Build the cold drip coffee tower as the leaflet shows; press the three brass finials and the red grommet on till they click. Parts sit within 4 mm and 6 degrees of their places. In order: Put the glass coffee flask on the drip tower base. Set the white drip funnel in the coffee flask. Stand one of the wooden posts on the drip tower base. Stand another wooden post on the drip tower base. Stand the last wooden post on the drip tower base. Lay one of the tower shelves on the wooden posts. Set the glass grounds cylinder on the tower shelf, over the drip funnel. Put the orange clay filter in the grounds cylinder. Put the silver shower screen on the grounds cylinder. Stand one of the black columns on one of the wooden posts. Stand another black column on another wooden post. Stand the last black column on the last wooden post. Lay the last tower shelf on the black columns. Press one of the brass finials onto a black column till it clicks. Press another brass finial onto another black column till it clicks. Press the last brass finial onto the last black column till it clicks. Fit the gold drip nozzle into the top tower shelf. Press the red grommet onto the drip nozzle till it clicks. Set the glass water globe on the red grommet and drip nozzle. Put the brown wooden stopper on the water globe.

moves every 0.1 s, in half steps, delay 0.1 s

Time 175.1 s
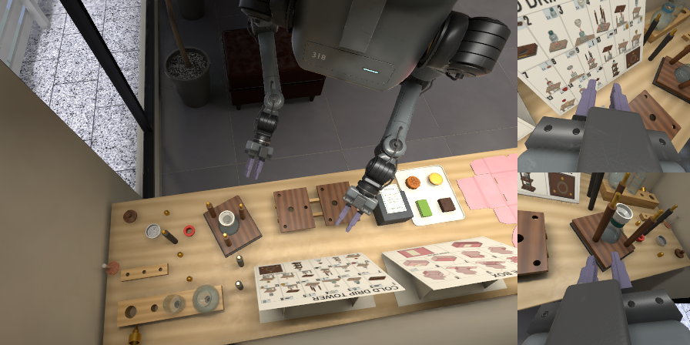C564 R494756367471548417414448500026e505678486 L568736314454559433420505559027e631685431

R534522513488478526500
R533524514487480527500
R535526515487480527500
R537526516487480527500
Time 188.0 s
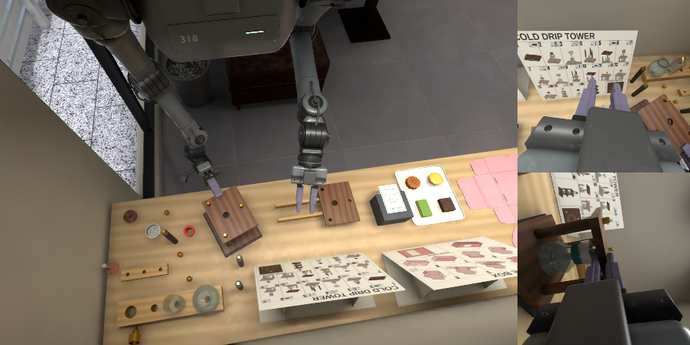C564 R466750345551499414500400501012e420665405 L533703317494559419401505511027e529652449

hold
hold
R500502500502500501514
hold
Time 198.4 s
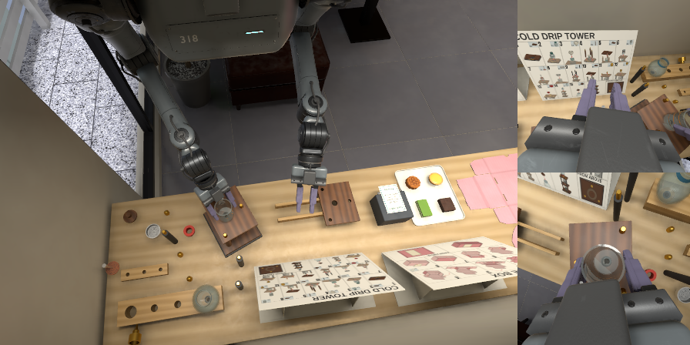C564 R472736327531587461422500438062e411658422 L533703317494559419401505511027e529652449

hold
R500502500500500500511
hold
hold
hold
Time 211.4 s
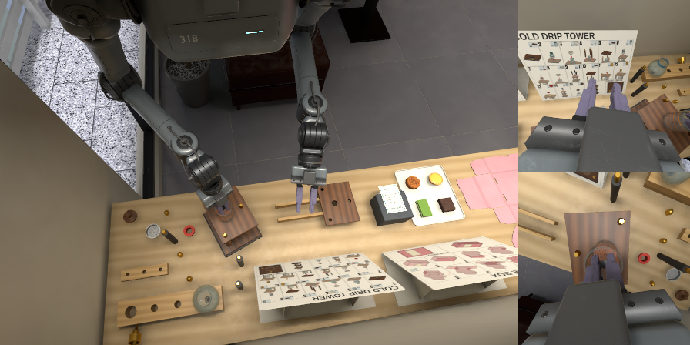C564 R472732328516597480422500437013e400664402 L533703317494559419401505511027e529652449

R500502500500500500507
hold
hold
hold
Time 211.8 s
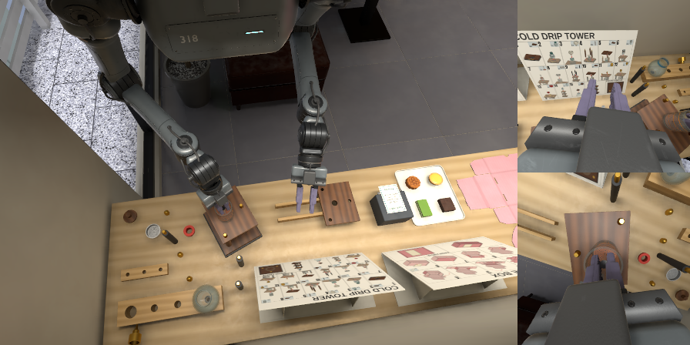C564 R472732328516597480422500437019e400664402 L533703317494559419401505511027e529652449

hold
R500500500
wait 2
R500476500
R498450499
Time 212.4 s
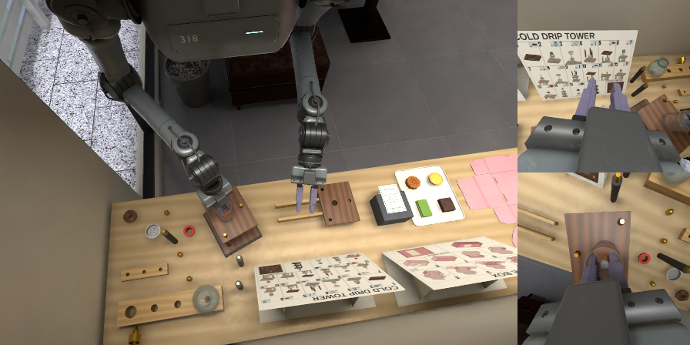C564 R472733328516597480422500437019e400664402 L533703317494559419401505511027e529652449

R491434501
R477436507
R443468516504504501500
R413508523507508504540
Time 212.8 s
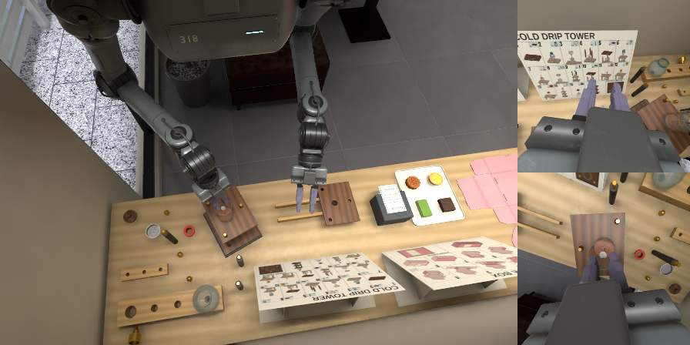C564 R469720328516597480422500437020e397662404 L533703317494559419401505511027e529652449

R406540527509510505540
R407558524509510505540
R410566520506508506540
R409568516506508506540
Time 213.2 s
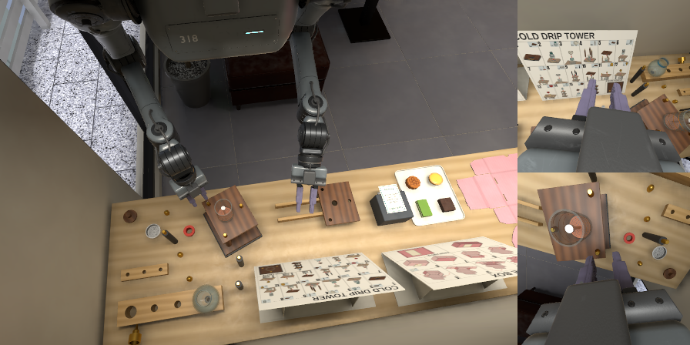C564 R450726334513598485418502443037e404657422 L533703317494559420401505511027e529652449

R408568507506508506500
R412568500507510504500
R411566489507510504500
R414564482508510507500
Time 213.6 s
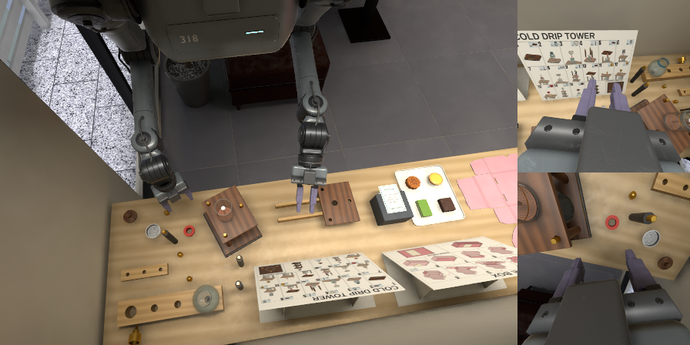C564 R430742336508599489415501448076e413656426 L533703317494559420401505511027e529652449

R414564473508510507500
R416564466508510507500
R421568463508510507500
R430574464508510507500
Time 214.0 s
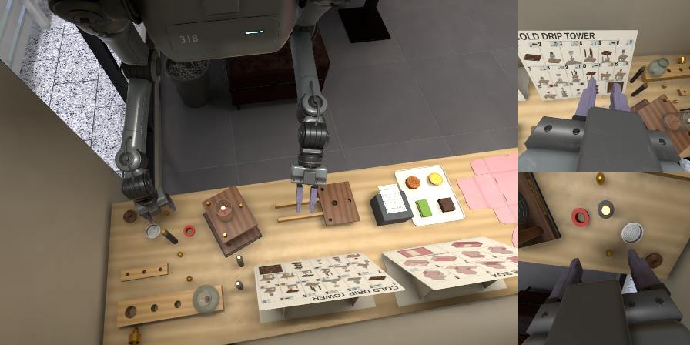C564 R411756331503600496411501455077e413662414 L533703317494559419401505511027e529652449

R442582472507508504500
R455584478
R473572487
R489554495
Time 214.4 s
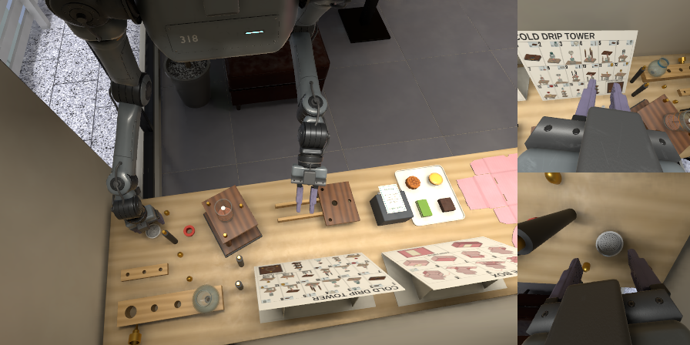C564 R398774324501600500408501460077e407666396 L533703317494559419401505511027e529652449

R498530499
hold
hold
hold
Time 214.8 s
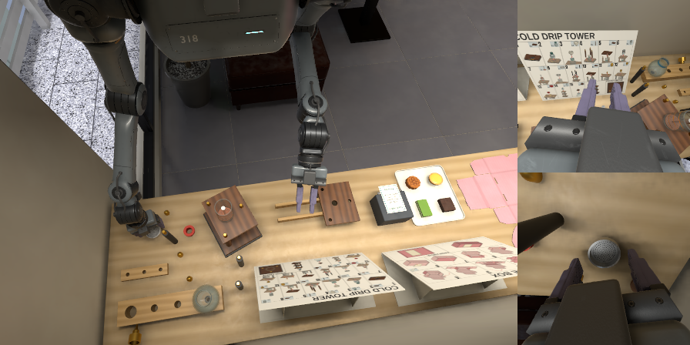C564 R397782323500600500408500460077e406667390 L533703317494559419401505511027e529652449

R501516498
R501530498
R501532498
R500528500
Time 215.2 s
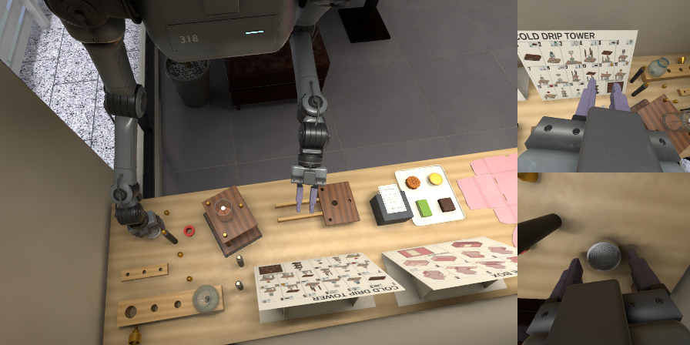C564 R397785323500600500408500460077e406667387 L533703317494559419401505511027e529652449

R498516499
hold
hold
R501500503500500500469
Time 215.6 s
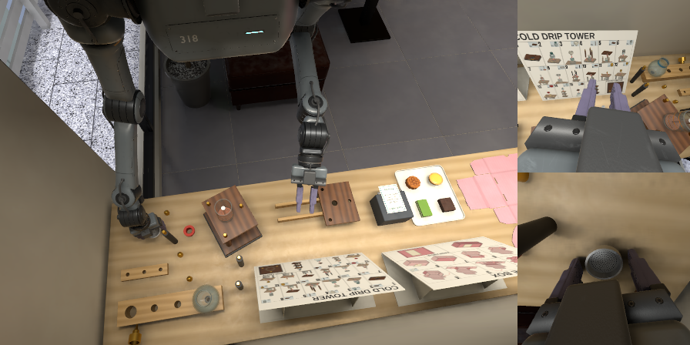C564 R397789323500600500408500460077e406667383 L533703317494559419401505511027e529652449

hold
R500500500
hold
hold
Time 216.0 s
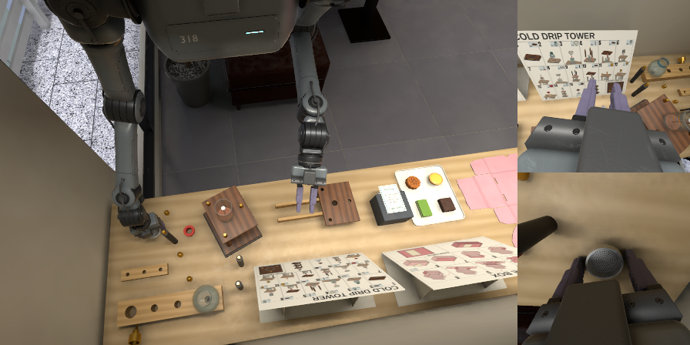C564 R397789323500600500408500460064e406667383 L533703317494559419401505511027e529652449

hold
hold
hold
R500474500
R504444501
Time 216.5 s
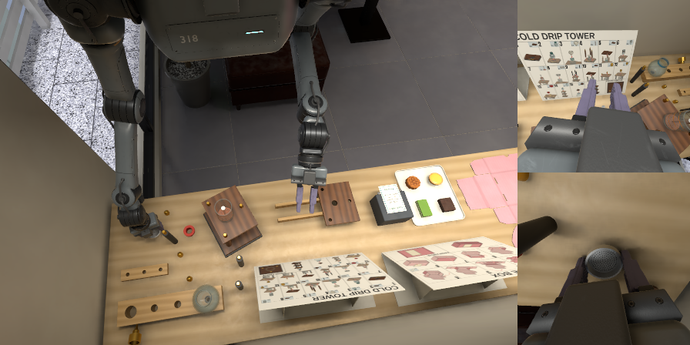C564 R397788323500600500408500460057e406667383 L533703317494559419401505511027e529652449

R517424507
R530412511
R545410516
R557414520
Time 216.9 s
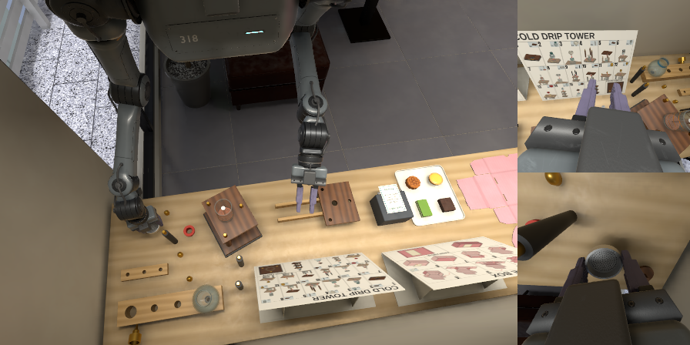C564 R401770325500600500408500460057e407666397 L533703317494559419401505511027e529652449

R568422523
R574428525
R578430524
R581432523
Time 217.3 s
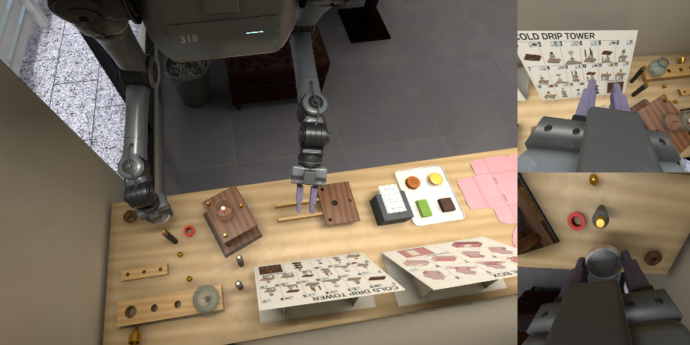C564 R416754330500600500408500460057e412663411 L533703317494559419401505511027e529652449

R582434519
R581434515
R583434509
R582434504
